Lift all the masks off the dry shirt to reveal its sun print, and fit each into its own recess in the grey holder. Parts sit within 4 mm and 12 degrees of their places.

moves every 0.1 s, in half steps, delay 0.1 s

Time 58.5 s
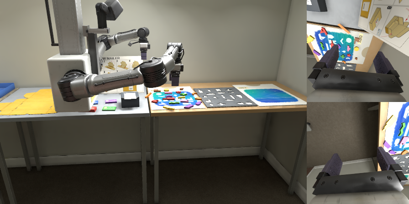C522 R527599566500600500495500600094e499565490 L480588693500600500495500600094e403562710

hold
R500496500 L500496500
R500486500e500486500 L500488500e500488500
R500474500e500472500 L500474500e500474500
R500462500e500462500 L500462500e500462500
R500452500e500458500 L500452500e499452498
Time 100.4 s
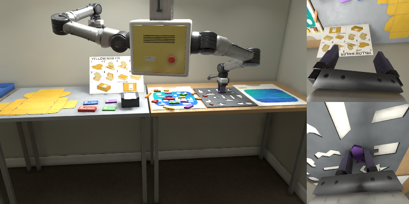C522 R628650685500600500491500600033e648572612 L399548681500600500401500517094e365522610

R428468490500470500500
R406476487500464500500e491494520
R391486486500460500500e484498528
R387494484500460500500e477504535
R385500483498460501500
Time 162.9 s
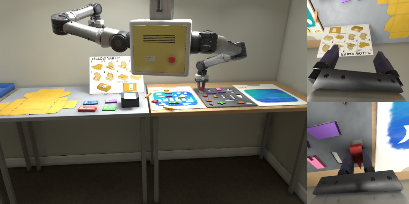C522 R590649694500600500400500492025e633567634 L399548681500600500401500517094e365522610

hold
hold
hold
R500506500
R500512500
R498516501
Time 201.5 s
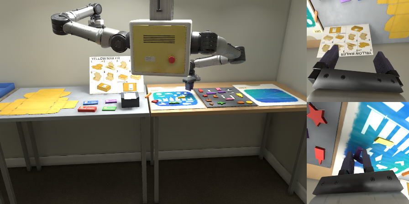C522 R566643671500600500420500440024e632572633 L399548681500600500401500517094e365522610

R553500510500538500500e527490475
R556500511502538499500e525490476
R556502511500540500500
R556500511500540500500
R553498510500538500500
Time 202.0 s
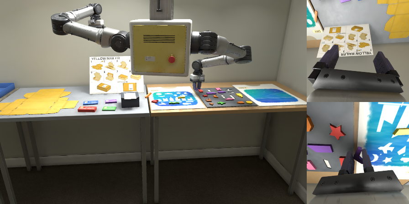C522 R581643674500600500403500476024e640570624 L399548681500600500401500517094e365522610

R554500512500538500500
R554500512500540500500
R553500510500540500500
R555500509502538499500
R555500509502538499500
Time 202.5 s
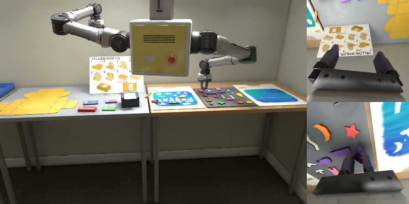C522 R595643677500600500401500511024e645570618 L399548681500600500401500517094e365522610

R556500511500540500500
R554500512500540500500
R554500512500540500500
R554500512500538500500e511490487
R553500510500538500500
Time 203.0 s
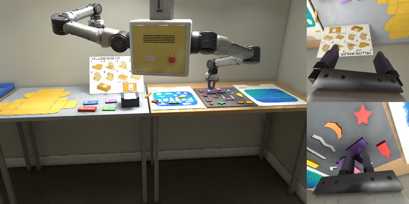C522 R610643680500600500411500546024e648569613 L399548681500600500401500517094e365522610

R556500511500540500500
R556500511500540500500
R553500510500538500500
R553500510500538500500
R555500509499540498500
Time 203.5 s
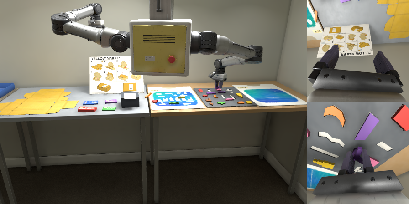C522 R624643683500600500433500574024e650568610 L399548681500600500401500517094e365522610

R556500511500540500500
R554500512502538499500
R554500512502538499500
R553500510500540500500
R553502510500540500500e499496505
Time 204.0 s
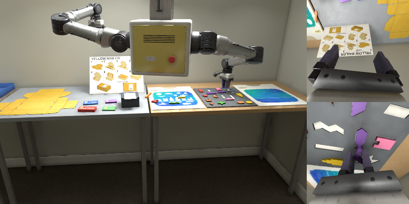C522 R638643685500600500463500593024e650569609 L399548681500600500401500517094e365522610

R550506510500538500500
R543508509500536500500
R532514506500532500500
R521520504501524497500
R510524501
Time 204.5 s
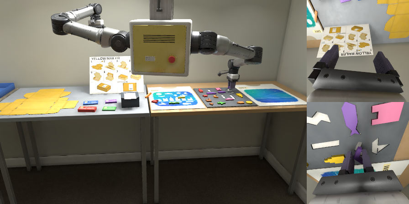C522 R648646687500600500493500600024e649570611 L399548681500600500401500517094e365522610

R503524501500504500500
R500520500
R500512500
R500506500
hold
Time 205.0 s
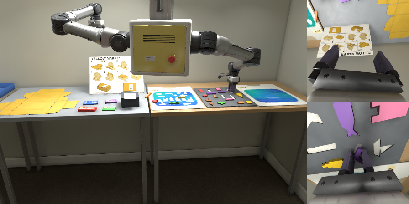C522 R649650687500600500495500600024e648572612 L399548681500600500401500517094e365522610

R500500500
hold
R500500500
R500506500
R500512500
R500514500
R498512501
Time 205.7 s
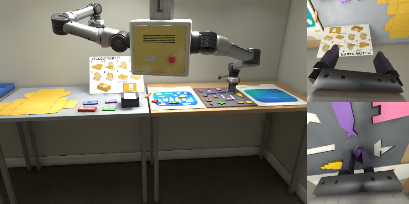C522 R649652687500600500494500600024e647573612 L399548681500600500401500517094e365522610

R498510501
R500508500
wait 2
R500500500500500500510
R500500500500500500506
hold
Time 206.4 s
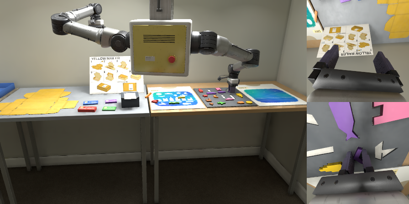C522 R649654687500600500494500600024e647574613 L399548681500600500401500517094e365522610

hold
hold
hold
hold
hold
R500484500
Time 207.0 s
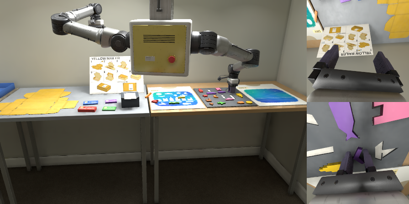C522 R649654687500600500494500600030e647574613 L399548681500600500401500517094e365522610

R496468500500498500500
R481458500500494500500
R457460495499490498494
R428468492501486497500e510478497
R406476491501482497500
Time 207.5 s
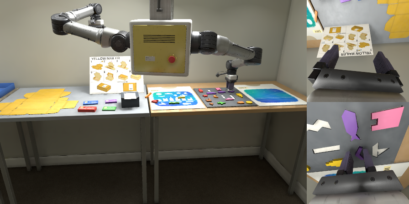C522 R643645687501600500489500599030e649570611 L399548681500600500401500517094e365522610

R393486490501480497500
R388494488498480497500
R383500489498480497500
R384500490498480497500
R386500489501480497500e475508536
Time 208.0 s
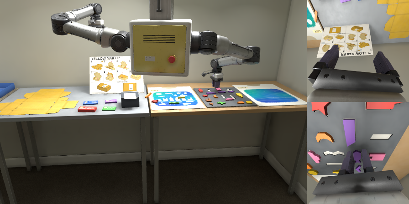C522 R611642684505600500470501595024e646570616 L399548681500600500401500517094e365522610

R386500489501480497500e469508542
R386500489498478497500e462512546
R384500490498478497500e456516550
R384500490498480497500e449516552
R386500489499480498500e443516553
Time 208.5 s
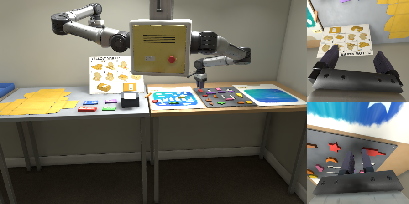C522 R584643682507600501454502589024e638573625 L399548681500600500401500517094e365522610

R386500489498480497500
R386500489500480496500
R384500490498480497500
R386500489498480497500e421516550
R386500489498480497500e415512549
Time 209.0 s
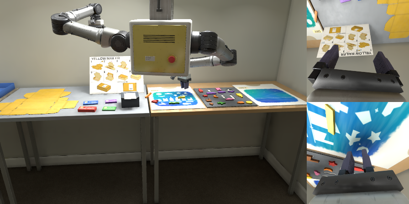C522 R551643679511599501438506578024e617579642 L399548681500600500401500517094e365522610

R386500489499480498500e411506546
R386500489498480497500e405510541
R386498489498480497500e400510535
R385500488498480497500e396510530
R385500488498480497500e393506525
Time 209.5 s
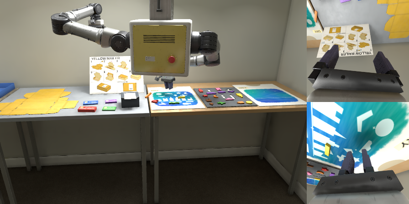C522 R521642676514599502425509565024e592581652 L399548681500600500401500517094e365522610

R386502489498480497500e389506518
R386500489498480497500e388500512
R396504490498480497500
R409508492498480497500
R433514494498484497500
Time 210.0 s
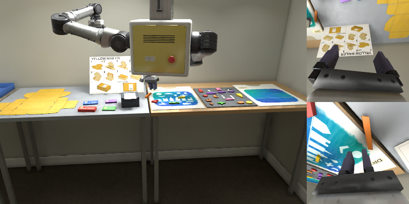C522 R493643673517598502415514550024e564582655 L399548681500600500401500517094e365522610

R456518494499488498500
R482522497
R498522501
R505518501
R503512501
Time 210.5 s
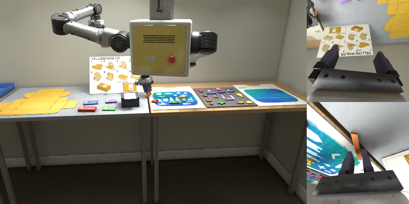C522 R488648673518598503412515546024e557584653 L399548681500600500401500517094e365522610

hold
R500502500
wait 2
R503510501497500499500
R503520501
R503520501497500499500
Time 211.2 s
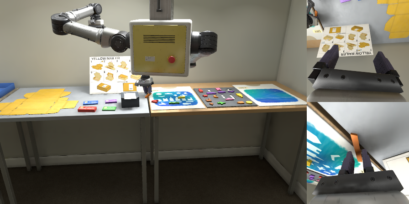C522 R488651673518598502412516546024e557586652 L399548681500600500401500517094e365522610

R500514500
R500506500498502501500
R500502500
R500500500500500500500
R500500500500500500486
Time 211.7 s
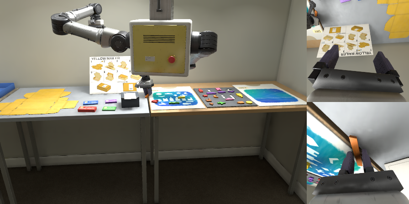C522 R488653673518598500413516546024e556587652 L399548681500600500401500517094e365522610

hold
R500500500500500500500
hold
hold
hold
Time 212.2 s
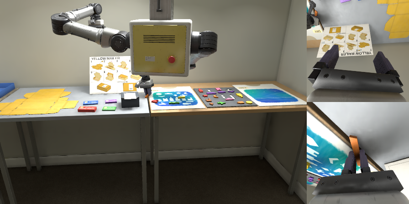C522 R488653673518598500413516546014e556587652 L399548681500600500401500517094e365522610

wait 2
R497484499500500500504
R500470500
R516460500500498500500e525476515
R541462499498494501500e550474517
R571468497499492503500e579480515
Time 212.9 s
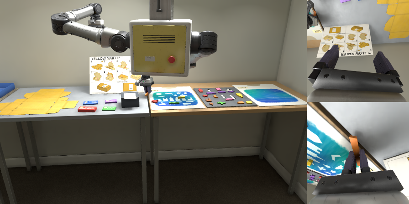C522 R490647673518598501412515545013e561583654 L399548681500600500401500517094e365522610

R591478496498490504500e598486508
R605488495497490502500e610486501
R609492495497490502500
R609498495498490504500
R609500495498490504500
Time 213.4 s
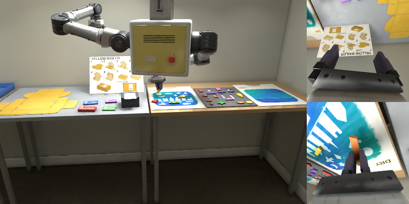C522 R515642671515599501408513536013e590579653 L399548681500600500401500517094e365522610

R611502494498488504500e606482474
R611500494499488503500
R609500495498490501500
R609502495497490502500
R609502495498490504500
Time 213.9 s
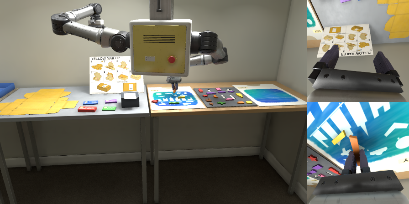C522 R544643670512599501404511527013e616575644 L399548681500600500401500517094e365522610

R612500496499490503500e589472446
R612500496499490503500e584466445
R610500497498488504500
R609500495498488504500
R611500494499490503500
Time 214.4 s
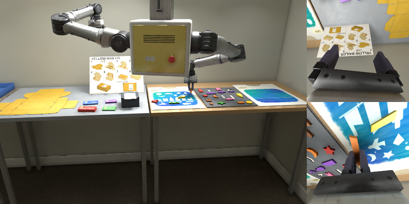C522 R573643669508600500402508517013e638568628 L399548681500600500401500517094e365522610

R611500494499490503500
R609500495499490503500
R609498495499490503500e546472437
R609500495499490503500
R611500494499490503500
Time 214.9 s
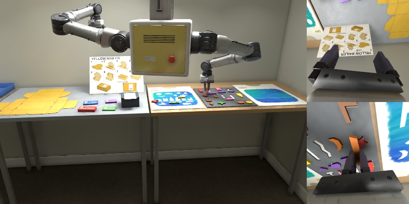C522 R602642667505600500400505507013e651562611 L399548681500600500401500517094e365522610

R611502494499488503500
R611500494499488503500
R607502496499490503500
R600506496499490503500e514488466
R588510496499490503500e511488475
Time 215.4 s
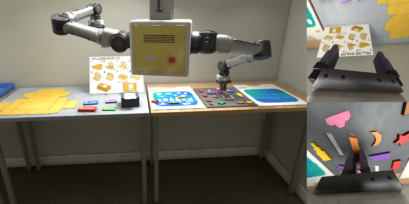C522 R628643666502600500400502499013e657559599 L399548681500600500401500517094e365522610

R566514497501490502500
R541518499501494502500
R518522499
R504524500500498500500
R500520500
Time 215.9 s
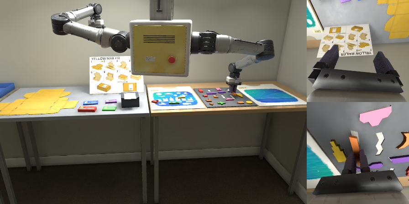C522 R643647665500600500400500492013e658559596 L399548681500600500401500517094e365522610

R500514500
hold
hold
hold
R500506500
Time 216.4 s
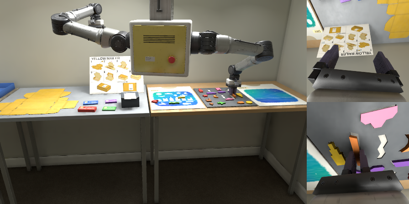C522 R643650665500600500400500491013e657560597 L399548681500600500401500517094e365522610

R500512500
R500514500
R498512501
R500510500
R500508500
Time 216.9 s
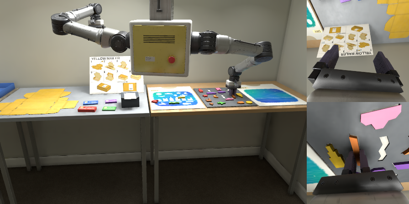C522 R643653665500600500400500491013e657562598 L399548681500600500401500517094e365522610

hold
R500504500
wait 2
R500504500500500500510
R500504500500500500507
hold
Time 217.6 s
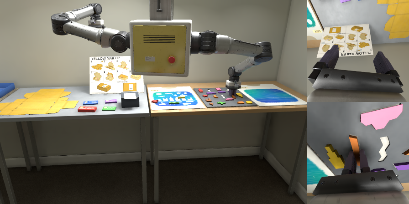C522 R643653665500600499400500492015e657562598 L399548681500600500401500517094e365522610

hold
hold
hold
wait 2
R500484500
R497468499
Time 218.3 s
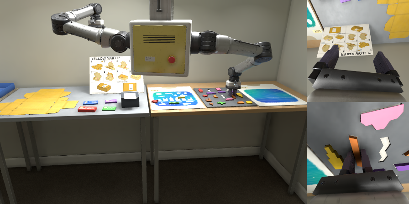C522 R643653665500600499400500491020e657562598 L399548681500600500401500517094e365522610

R480458494
R458462485500500500540
R430468477500500500540
R410478470500500500540
R396486467500500500540e499496505
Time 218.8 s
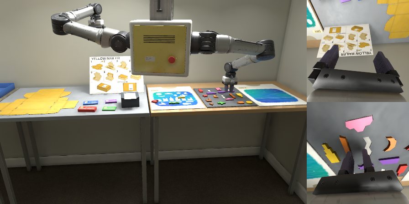C522 R630643661500600500400500491034e658559594 L399548681500600500401500517094e365522610

R392494465500500500540e494502518
R389498464501500502539e489510525
R389502464e486516532
R389500464498500501500
R388500465
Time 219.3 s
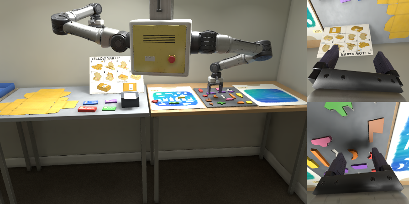C522 R601643651500600500400500492079e656561601 L399548681500600500401500517094e365522610

R388500465
R389502464
R391500463
R389500464e450538568
R389500464e438540572
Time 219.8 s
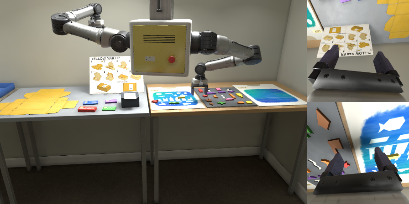C522 R572643642500600500400500492082e645571617 L399548681500600500401500517094e365522610

R389500464e430546570
R389500464e421550566
R391502466e412552563
R399506468e411550554
R410510470e415546542
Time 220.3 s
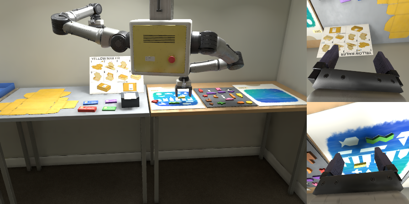C522 R544643633500600500400500492082e624584634 L399548681500600500401500517094e365522610

R435512478e437536527
R458516485e459526513
R481522492
R493524497
R500520500
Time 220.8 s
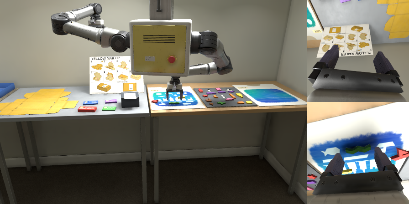C522 R533647629500600500400500492082e614590638 L399548681500600500401500517094e365522610

R501512502
hold
hold
hold
R500510500
R500520500
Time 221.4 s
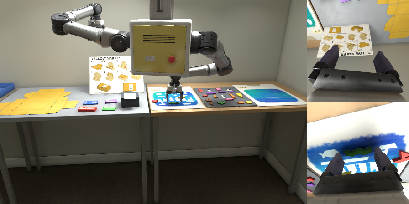C522 R533650630500600500400500492082e614591637 L399548681500600500401500517094e365522610

R502522499
R500514500
R500506500
R500502500
R500502500500500500485
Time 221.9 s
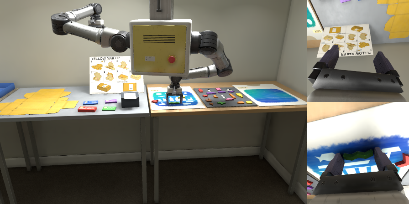C522 R533653630500600500400500492082e614593636 L399548681500600500401500517094e365522610

hold
R500500500
hold
hold
hold
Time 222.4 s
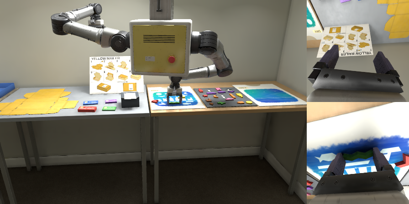C522 R533653629500600500400500491072e614593635 L399548681500600500401500517094e365522610

hold
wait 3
R500484500500500500504
R503468501
R516460507500492500500
R533462513500480500500
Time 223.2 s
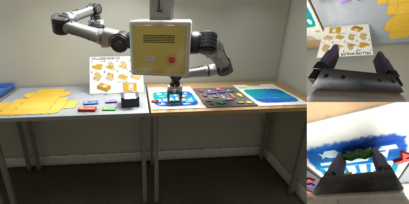C522 R535648630500600500401500490072e615590636 L399548681500600500401500517094e365522610

R554468519500470500500e551442500
R569476526500464500500e564436490
R580486529500462500500e570436477
R586494530500462500500
R586496530500462500500
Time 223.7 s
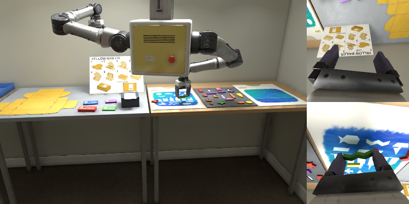C522 R550643636500600500407500463072e628578634 L399548681500600500401500517094e365522610

R584500531499462498500
R585500533499460498500
R585500533500460500500
R586500530500462500500
R586500530502462499500e540458457
